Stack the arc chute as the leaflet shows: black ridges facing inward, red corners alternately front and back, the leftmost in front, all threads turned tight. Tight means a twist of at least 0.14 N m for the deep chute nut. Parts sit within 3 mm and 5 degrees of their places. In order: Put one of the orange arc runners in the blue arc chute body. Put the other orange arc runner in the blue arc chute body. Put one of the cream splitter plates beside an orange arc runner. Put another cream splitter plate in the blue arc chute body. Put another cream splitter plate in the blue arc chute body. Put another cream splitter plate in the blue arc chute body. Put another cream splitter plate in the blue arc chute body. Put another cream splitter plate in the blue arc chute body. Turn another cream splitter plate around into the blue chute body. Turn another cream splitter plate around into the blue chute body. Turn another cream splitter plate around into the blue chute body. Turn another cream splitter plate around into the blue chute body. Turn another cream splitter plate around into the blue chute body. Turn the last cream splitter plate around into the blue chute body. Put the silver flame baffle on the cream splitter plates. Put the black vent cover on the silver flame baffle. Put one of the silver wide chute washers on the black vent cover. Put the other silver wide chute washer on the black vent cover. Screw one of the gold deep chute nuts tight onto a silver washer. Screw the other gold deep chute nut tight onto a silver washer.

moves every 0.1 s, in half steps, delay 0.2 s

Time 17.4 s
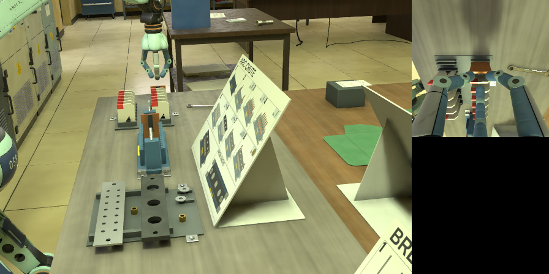C522 R453604658500600500593500462025t500480646i518510646m482510646e401508596

R501540502
R500532506
R497524511t500505500i496498500m504498500
R498514509
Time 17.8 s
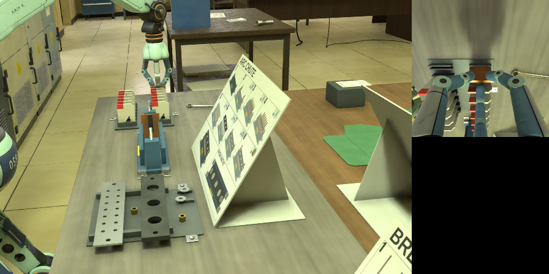C522 R454612659500600500593500462025t500480646i518510646m482510646e402512598

R501510502t500505500i496498500
R501504498t500505500i496498500m499500500
R500502494t500505500i496498500
R500502494t500505500i496498500
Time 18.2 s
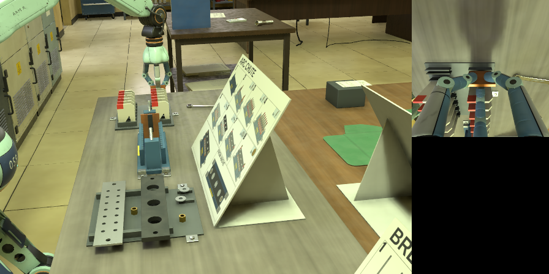C522 R453615660500600500593500462016t500485647i514508647m486508646e402515600

Rt500506500i495497500
Rt500507499i495497499
Rt500508499i494497500
Ri494497499
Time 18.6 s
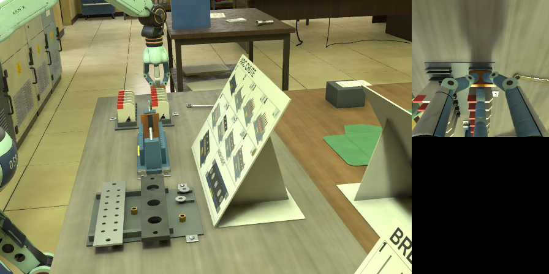C522 R453615660500600500593500462011t500488648i511505647m486509646e402514599

Rt500504498i495499499m499500500
Rt500511494i490496493m508494496
Rt500518490i482491487m517489490
R500498494t500522486i476489482m523485484
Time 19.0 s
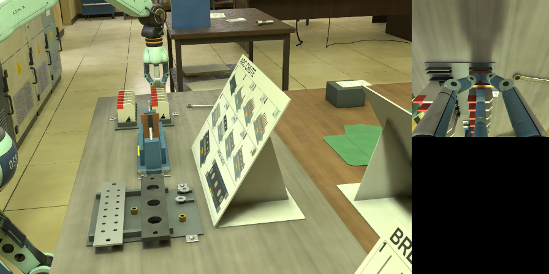C522 R453615660500600500593500462008t500490648i508503648m486509646e402514599

R501480496i478491484m522486485
R503454495m521485485
R501426496t500519488i478489483
R499410498500498500500t500520488
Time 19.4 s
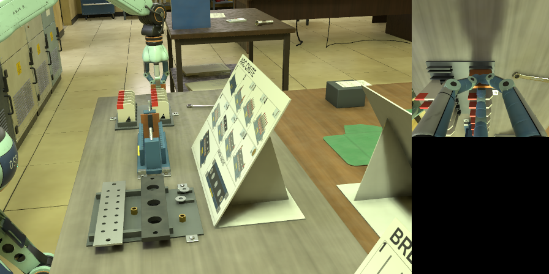C522 R453612659500600499593500462004t500493647i506502645m486510646e402514599

R499398496500496500500t500518489i480490486m519485487
R500396485500490500500t500520488i478489484m522484485
R502418460500472500500
R505446432500452500500
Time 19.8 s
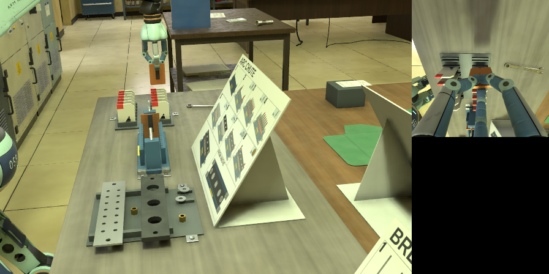C522 R453592658500600500593500464004t500493647i506501645m487510646e399505595

R506474407498436501500
R506492393498426501500
R507498386498420501500
R505500382498418501500
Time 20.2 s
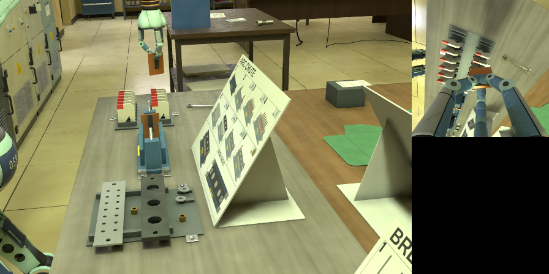C522 R455582642501600500600499503004t500493647i506501645m487510646e396493585

R505500382498418501500
R507498386498418501500
R508498384498416501500
R507498386496418501500
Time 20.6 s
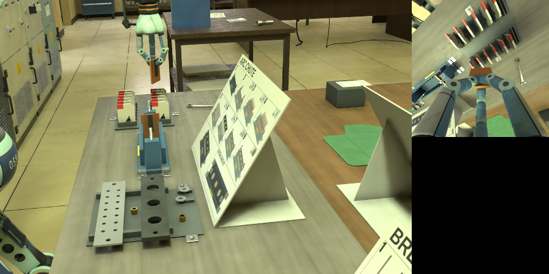C522 R456582616500600501579499561004t500493647i506501645m487510646e393482571

R506500384496418501500
R507500382498416501500
R508498386498418499500
R506498384498418499500
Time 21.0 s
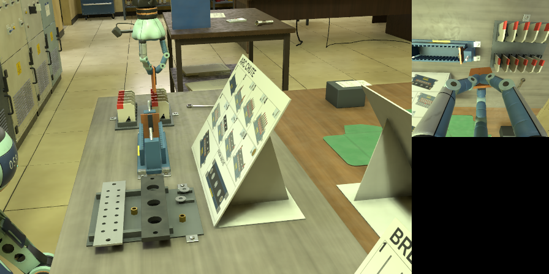C522 R458582591500600501528499596004t500493647i506501645m487510646e390477559

R505500387498420501500
R507498386498418501500
R508498386498418501500
R507498388498420499500
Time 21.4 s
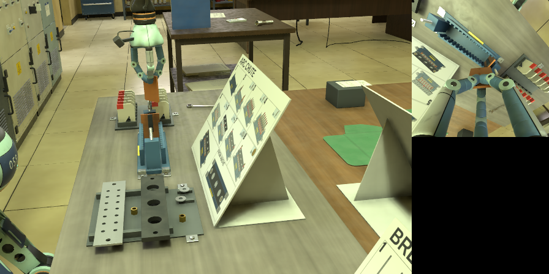C522 R460582565500600501466499594004t500493647i506501645m487510646e388473549

R506500391498422499500
R506502399496428501500
R506518424496444501500
R503536451498464501500
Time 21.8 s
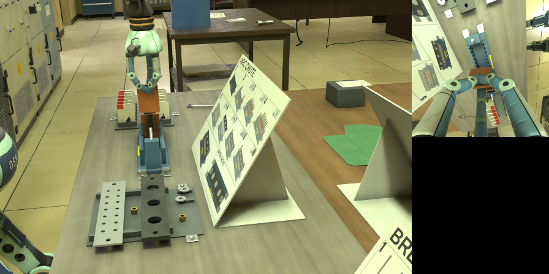C522 R462582540500600501419499558004t500493647i506501645m487510646e388473542

R502546477499482498500
R500542494499494498500
R500524500
hold
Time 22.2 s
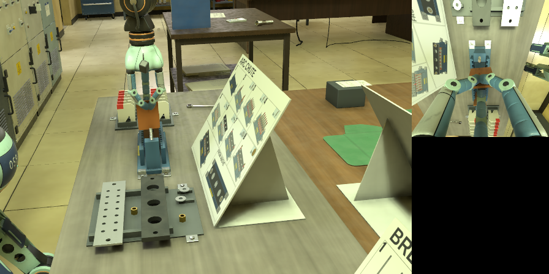C522 R463590531500600501407500538004t500493647i506501645m487510646e392475538

hold
hold
R500500500
R502510499501506502500
R504526499501516504500
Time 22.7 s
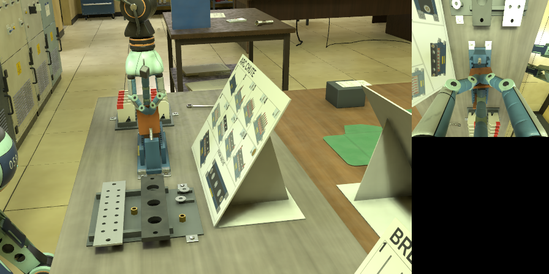C522 R463592531500600500407500537004t500493647i506501645m487510646e393476538

R506536498502518501500
R504536499
R500532500500502500500
R500524500
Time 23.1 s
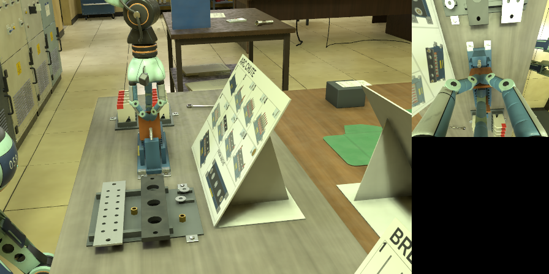C522 R463597531499600501411498546004t500493647i506501645m487510646e397479537

R500516500
hold
hold
hold
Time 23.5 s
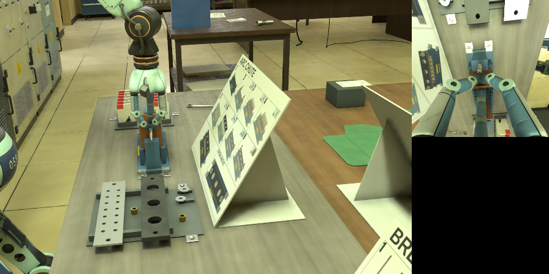C522 R463603531499600501411498546004t500493647i506501645m487510646e400481537

R500514500
R500526500498500501500t500515491i483492488m517487489
R498522501t500505497i494497496m506496497
Rt500499500i501500500m499500500
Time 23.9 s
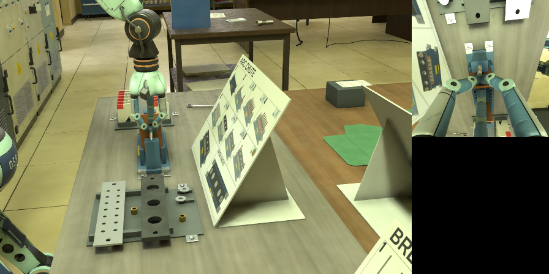C522 R463606531499600501411498546004t500493647i506501645m487510646e401482537

R500500500t500497500i502502500m497501500
Rt500495500i504503500m496502500
Rt500491499i507506500m493503499
Ri507506501m497501500
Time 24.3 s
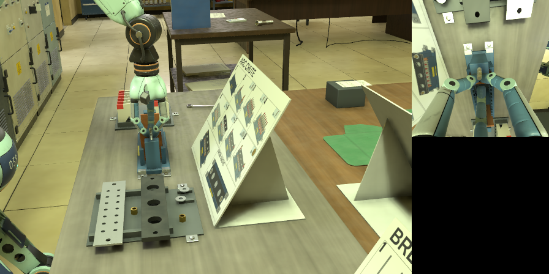C522 R463607531499600500411499546009t500490647i508503646m484511646e402483537

Rt500495500m501498500
Ri503502501m504496501
R500496500
R500474500t500502499i499500499m500499499
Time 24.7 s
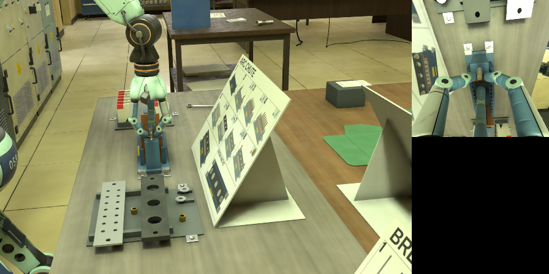C522 R463607531499600500411499546022t500482647i515508646m481512646e402483537

R499450502499504498500t500501500i500501500m502499500
R492448517499520498500m501499500
R485464535499540498500
R478482558500564500500i501500500
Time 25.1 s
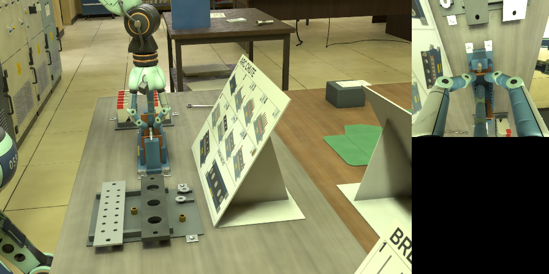C522 R463600531500600500413500549020t500482646i515509646m483510646e399480537

R472494574502584499500
R471500583502592499500
R469500583500594500500
R467500584501596502500
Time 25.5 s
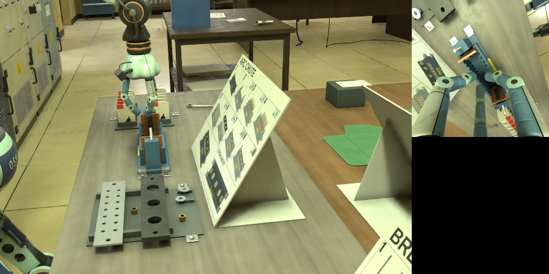C522 R458597545501600500450500587020t500482647i516509646m484509647e393476542

R467500586502600501500
R469500585502598499500
R469500585502598499500
R469500583502598499500
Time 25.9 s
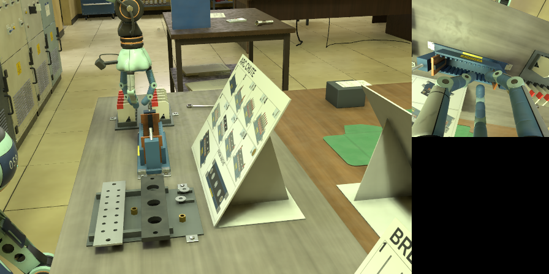C522 R450597564500600499521501598020t500482647i516509646m484509647e389474548

R469500583502598499500
R469500583504596499500
R467502586504598501500
R469500585502598501500
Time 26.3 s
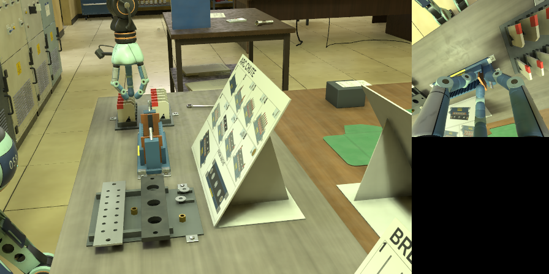C522 R443597582500600499582500558020t500482647i516509646m484509647e386473555

R471500583502596499500
R472504574502586499500
R476510558502568501500
R487526535502542501500
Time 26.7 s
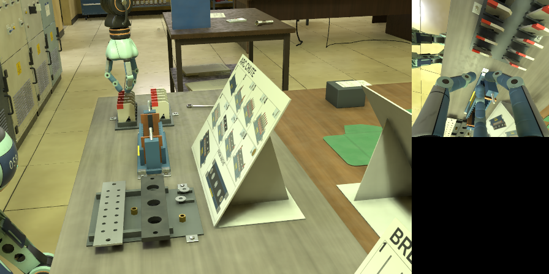C522 R436597600500600499599499489020t500482647i516509646m484509647e385474561

R495540514502518499500
R499528504502506499500
hold
hold
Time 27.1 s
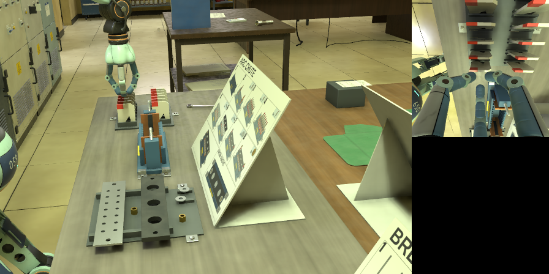C522 R433603607500600500593500463020t500482647i516509646m484509647e387477567

hold
R501522504
R502544506
R502548506
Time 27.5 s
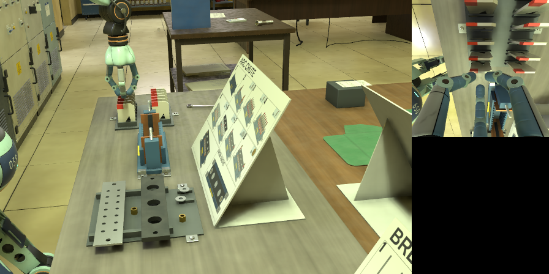C522 R433604607500600500593500463020t500482647i516509646m484509647e387477567

R501540502t500505500i496498500m504498500
R500526500
R500512500t500505500i496498500m505498500
Rt500505500i496498500m505497500
